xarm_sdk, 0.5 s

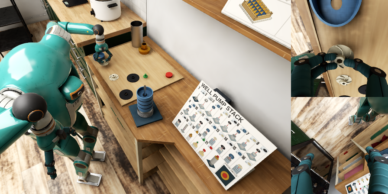R 254 -360 1135, 0 -1 -100, 0 100 -1, 126, tips 0 -75 146, 12 74 147, -12 74 147. L 142 463 849, 3 -14 -99, 87 49 -4, 14, tips 0 18 129, 12 -15 131, -12 -12 130. Base. Camera 558 -613 1730, -7 66 -75, 99 10 -1
right.set_servo_cartesian([253.7, -359.6, 1135.0, -179.7, 0.0, 179.8])
right.set_gripper_position(850)
right.move_thumb(0.0, -74.9, 145.6)
right.move_index(11.5, 73.6, 146.7)
right.move_middle(-11.5, 73.6, 146.7)
left.set_servo_cartesian([141.7, 462.6, 848.5, -177.5, 8.1, 119.4])
left.set_gripper_position(97)
left.move_thumb(0.0, 18.0, 129.1)
left.move_index(11.5, -15.1, 130.7)
left.move_middle(-11.5, -11.9, 130.1)
base.move(0.0, 0.0, 0.0)

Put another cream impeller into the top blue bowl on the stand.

right.set_servo_cartesian([253.9, -359.7, 1135.1, -179.6, 0.0, 179.8])
left.set_servo_cartesian([202.6, 392.0, 912.3, -177.4, 8.8, 126.0])
left.set_gripper_position(1)
left.move_thumb(0.0, 14.5, 127.8)
left.move_index(11.5, -12.2, 129.8)
left.move_middle(-11.5, -10.5, 129.8)
base.move(-0.1, 0.1, 0.0)
